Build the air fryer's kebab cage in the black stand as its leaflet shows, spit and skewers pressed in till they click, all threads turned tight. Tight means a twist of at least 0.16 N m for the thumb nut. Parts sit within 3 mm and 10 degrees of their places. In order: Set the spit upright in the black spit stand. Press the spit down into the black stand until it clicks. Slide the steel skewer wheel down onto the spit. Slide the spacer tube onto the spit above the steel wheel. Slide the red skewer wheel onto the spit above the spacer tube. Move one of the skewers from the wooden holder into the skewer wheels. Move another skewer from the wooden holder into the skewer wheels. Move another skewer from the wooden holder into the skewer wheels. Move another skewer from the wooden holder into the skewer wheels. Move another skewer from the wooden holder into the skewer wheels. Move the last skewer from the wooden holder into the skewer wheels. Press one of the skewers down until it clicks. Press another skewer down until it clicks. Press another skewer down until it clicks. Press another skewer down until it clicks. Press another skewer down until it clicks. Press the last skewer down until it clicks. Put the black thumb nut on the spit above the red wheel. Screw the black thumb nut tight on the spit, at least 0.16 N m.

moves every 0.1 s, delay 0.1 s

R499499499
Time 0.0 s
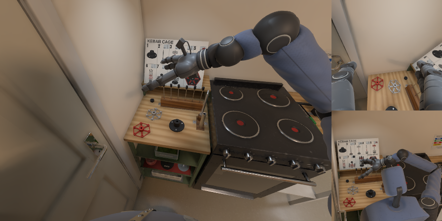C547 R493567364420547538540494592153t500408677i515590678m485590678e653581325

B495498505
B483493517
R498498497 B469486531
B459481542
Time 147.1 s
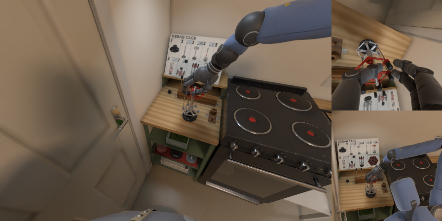C547 R534606387464588530407462500023t500479677i515525678m485523678e653495309

R499470500e500486490
R500460507500500499500e497481489
R501458518e493483494
R504473534499501499500e488491506
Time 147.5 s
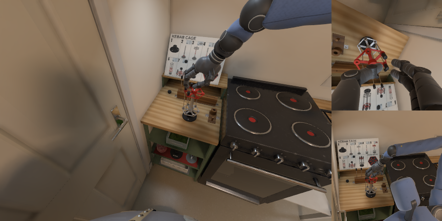C547 R534593389464589530407463499021t500478676i515521678m485521678e652490306

R506490548499502498500e484499517
R507500556500502498500e480504524
R507500556500502498500e480505524
R507498554501503498500e478504524
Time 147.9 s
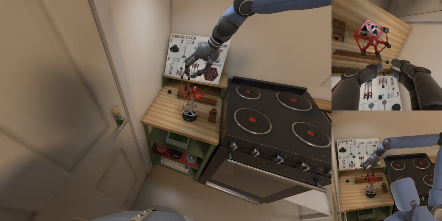C547 R537589410467590529406465502021t500478676i515521678m485521678e645487311

R507500553501503498500e476505525
R507504553501503498500e475508526
R506511552e475513528
R505526543501502499500e481520527
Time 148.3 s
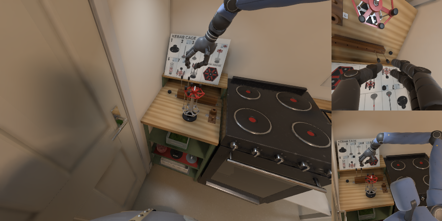C547 R540590433470591530406467505021t500478676i515521678m485521678e634489321

R504537531501502499500
R502539515
R501532504
R499517499
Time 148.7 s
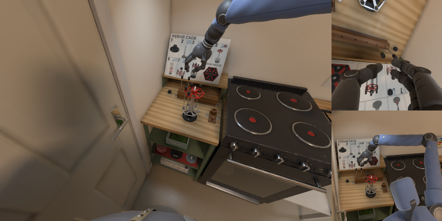C547 R542605445471591530406468507021t500478676i515521678m485521678e628497330

R498505498
hold
hold
hold
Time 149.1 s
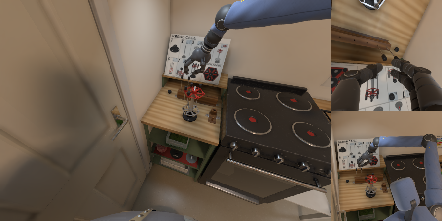C547 R542608445471591531406468507021t500478676i515521678m485521678e629500332

hold
R499509500500500499500e496505505
R498518500t500504500i500496500m500496500e495510508
R498521500i500495500m500495500e497513508
R499518499t500504500m500495500
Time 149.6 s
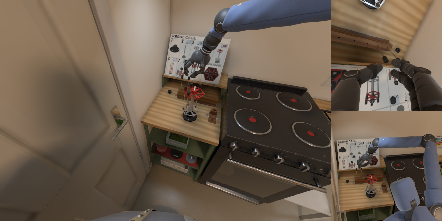C547 R542612445472591531405468507019t500479676i515520678m485520678e627501333

R499510499t500504500i500495500m500495500
Rt500504500i500495500m500495500
Rt500504500i500495500m500495500
Rt500499500i500500499m500495500
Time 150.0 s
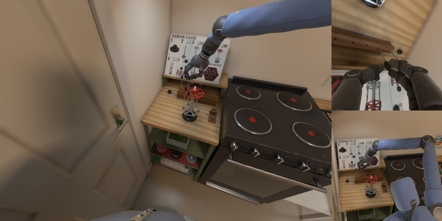C547 R542617445472591531405468507009t500484676i515515678m485514678e627504334

Rt500499500m500495500
Rt500506498i500495498m500496498
Rt500519492i500485495m500488494
Rt500529485i500476490m500481490
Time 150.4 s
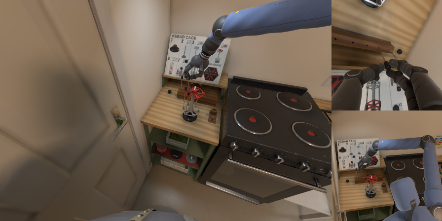C547 R542617445472591531405468507005t500484677i515514678m485508678e628504334

R499491499t500530483i500473487m500481490
R499478499i500471486
R498465499m500487493
R498457499t500526485e495480493
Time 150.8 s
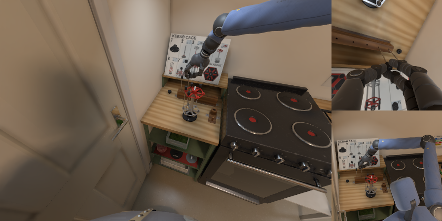C547 R542614445472591531405468507000t500490675i515514678m485499673e628502333

R499453499e493477492
R499449500e493477492
R499447500e493478492
R499446500e491478492
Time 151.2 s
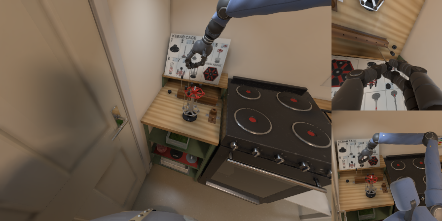C547 R542594445472591531405468507000t500490675i515514678m485499673e626492329

R498445499e490478491
R498445498e490478491
R498446494500498500500e491478490
R499447489499495500500e494479488
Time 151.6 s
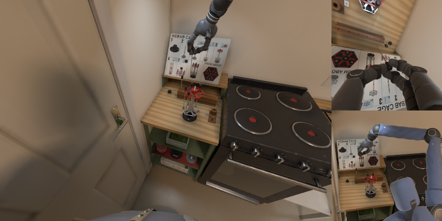C547 R542572445472591531405468507000t500490675i515514678m485499673e623481323

R500451481499491500500e499480484
R499458471499487500500e505482480
R499469463499484500500e511486479
R499481459499482501500i500470485e515491480
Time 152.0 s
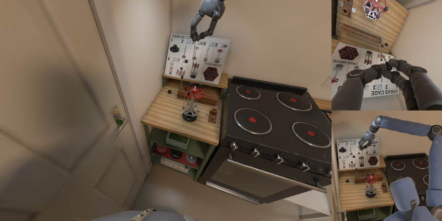C547 R542551437468591526405468495000t500490675i515514678m485499673e624472315

R498491458499482501500
R499497459498481501500
R498499459498481500500
R498500459498481500500
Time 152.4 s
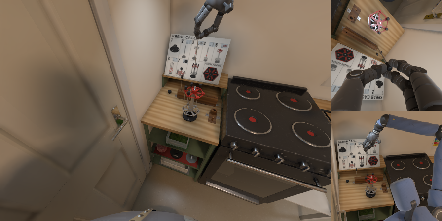C547 R542546420461591517410467471000t500490675i515514678m485499673e631468306

R497499458498481501500e511496485
R498499458498481501500e510495485
R498499458499481501500e508495486
R498500458498481501500
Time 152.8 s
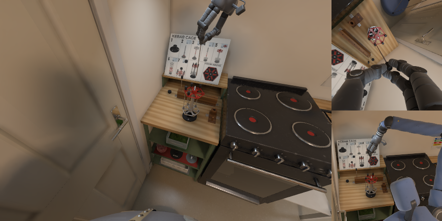C547 R541546402458591504421466448000t500490675i515514678m485499673e636466299

R498502458498481500500
R497505458498481500500
R497511466499484500500
R498519479499491500500e505505500
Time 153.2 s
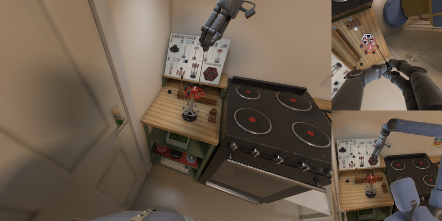C547 R541547384458590492438465429000t500490675i515514678m485499673e639464293

R499520491499496500500e504507504
Rt500525486i500469484e502505504
hold
hold
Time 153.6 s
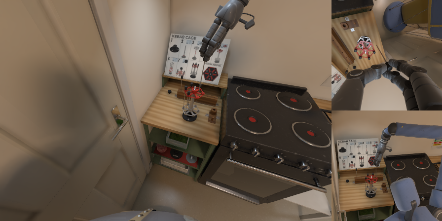C547 R541554379459590487445464424000t500490675i515513678m485499673e640465293

hold
hold
R504507509501500502500
R508515517501500503500
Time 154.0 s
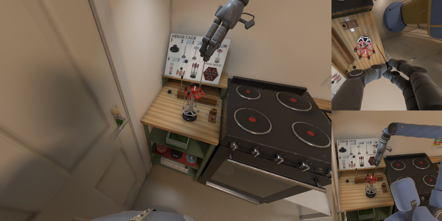C547 R541554379459590487445464424000t500490675i515513678m485499673e641465293

R507522515
R502523507501500501500e505511509
R499515500
hold
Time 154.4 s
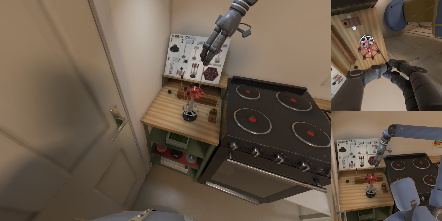C547 R544563385456589488446463424000t500490675i515513678m485499673e642470297

hold
hold
hold
hold
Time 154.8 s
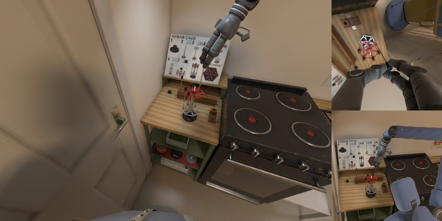C547 R544564385456589489446464424000t500490675i515513678m485499673e643471297

hold
hold
hold
R498503499
R498507499
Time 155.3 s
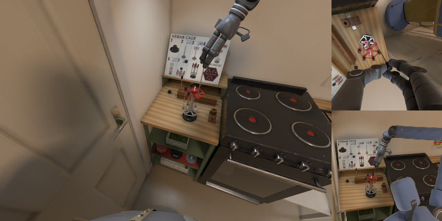C547 R544564385456589489446464424000t500490675i515513678m485499673e643471297

R499509500
R499507499
R499504499t500524487i500468483
hold
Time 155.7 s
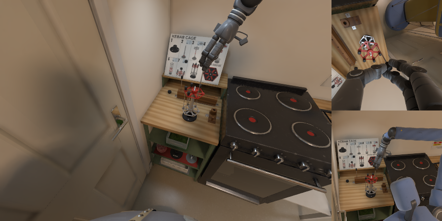C547 R544568385456589488446464424000t500490675i515513678m485499673e644473298

R498499499
hold
hold
hold
R499514499
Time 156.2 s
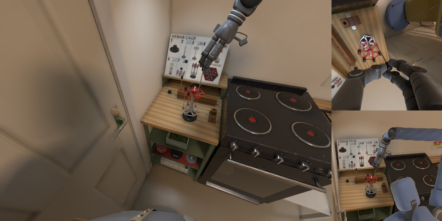C547 R544568385456589489446464424000t500489675i515513678m485499673e644473298

R499530498
R499544498e510527516
R499550499e512535519
R499545499e510532517
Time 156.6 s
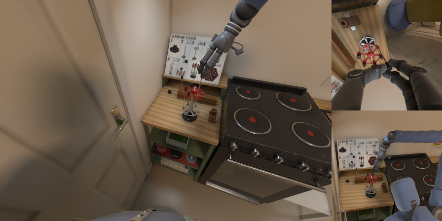C547 R544580385456589488446464424000t500489675i515513678m485499673e646479302

R498533498
R498516498
hold
hold
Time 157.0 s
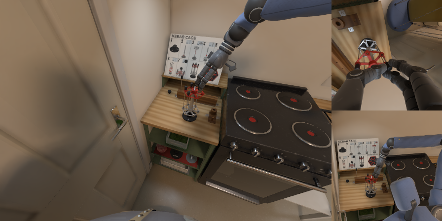C547 R544595384456589488446463424000t500489675i515513678m485499673e649488307

hold
hold
R499508499
R499517499t500524488i500468482
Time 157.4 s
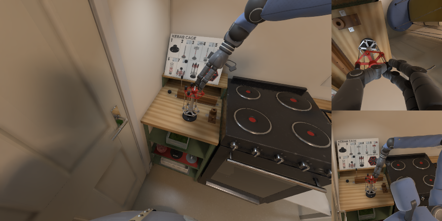C547 R544594385456589489446464424000t500489675i515513678m485499673e649488307

R499519499
R499516499
R498515499
R498514499e499506506
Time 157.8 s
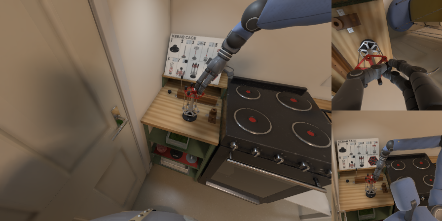C547 R544602385456589488446464424000t500489676i515513677m485498673e649492309

R499512498t500528483i500473488e498504505
R499511498e500506504
hold
hold
